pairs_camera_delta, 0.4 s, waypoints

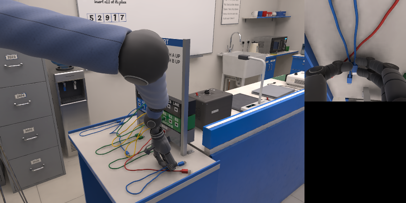R 75 306 1072, 28 87 41, -49 -24 84, 7, tips 0 -17 158, 15 9 160, -15 15 160. Base. Camera 1464, -2 -94 -34

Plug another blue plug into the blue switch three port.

position x=-6 y=-35 z=-11 grip=-7 thumb thumb_x=+0 thumb_y=+15 thumb_z=-8 index index_x=+0 index_y=-13 index_z=-7 middle middle_x=+0 middle_y=-12 middle_z=-6 | base forward=+0 left=+0 turn_left=+0.0
